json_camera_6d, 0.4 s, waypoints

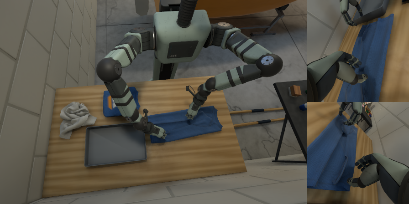R 26 180 884, -3 35 94, 96 27 -7, 41, tips 12 13 104, 18 66 105, 3 66 105, -11 66 102. L 223 63 941, 0 25 97, 38 -89 23, 30, tips 12 -18 104, 18 -61 106, 3 -61 106, -11 -61 102. Base. Camera 982, 3 -35 -94
{"right": {"position": [0.026, 0.180, 0.884], "rotation": [0.272, -0.897, 0.348, 0.962, 0.266, -0.065], "gripper": 0.041, "thumb": [0.012, 0.013, 0.104], "index": [0.018, 0.066, 0.105], "middle": [0.003, 0.066, 0.105], "ring": [-0.011, 0.066, 0.102]}, "left": {"position": [0.223, 0.063, 0.941], "rotation": [-0.923, -0.371, 0.096, 0.384, -0.894, 0.230], "gripper": 0.030, "thumb": [0.012, -0.018, 0.104], "index": [0.018, -0.061, 0.106], "middle": [0.003, -0.061, 0.106], "ring": [-0.011, -0.061, 0.102]}, "base": [0.000, 0.000, 0.000]}

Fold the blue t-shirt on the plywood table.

{"right": {"position": [0.025, 0.194, 0.883], "rotation": [0.100, -0.931, 0.352, 0.995, 0.103, -0.010], "gripper": 0.043, "thumb": [0.013, 0.012, 0.104], "index": [0.018, 0.067, 0.105], "middle": [0.003, 0.067, 0.105], "ring": [-0.011, 0.067, 0.102]}, "left": {"position": [0.149, 0.070, 0.933], "rotation": [-0.707, -0.677, 0.205, 0.707, -0.672, 0.219], "gripper": 0.036, "thumb": [0.012, -0.014, 0.104], "index": [0.018, -0.064, 0.106], "middle": [0.003, -0.065, 0.106], "ring": [-0.011, -0.065, 0.102]}, "base": [0.000, 0.000, 0.000]}
